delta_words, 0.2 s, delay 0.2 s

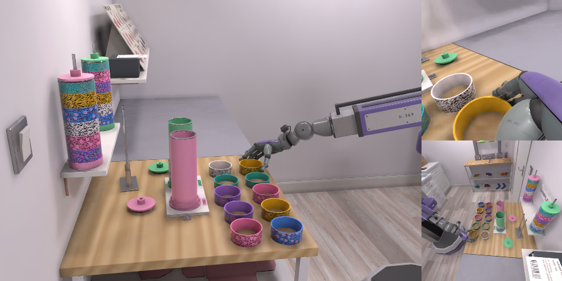R 158 580 1343, -55 69 -47, -65 0 76, 93, tips 15 -8 122, 21 102 120, 4 102 123, -13 102 119, -28 99 100. Base. Camera 611, 0 34 94, 100 0 0

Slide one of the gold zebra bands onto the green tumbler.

R right 0 tipaway 0 close 8t499505500i500496501m500494500r500493500l500495503 B500500500
